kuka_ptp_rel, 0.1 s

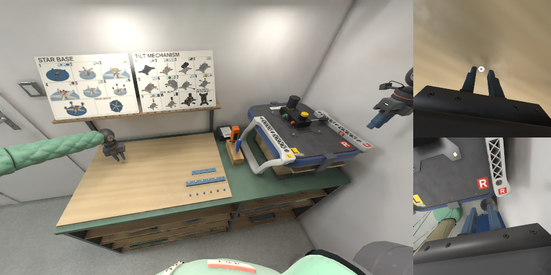R joints 115 99 -104 106 89 -101 3, 529 -764 1171, 0 0 -100, 6 -100 0, 24. L joints 72 60 -100 86 82 -65 47, 776 509 790, 0 0 -100, 32 -95 0, 26. Torso joints 769. Base. Head -6 43. Camera 143 -10 1533, 72 -7 -69, -10 -100 0

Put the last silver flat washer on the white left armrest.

L: PTP_REL {A1 -0.49, A2 -0.23, A3 0.02, A4 -0.34, A5 -0.16, A6 0.43, A7 -0.02}
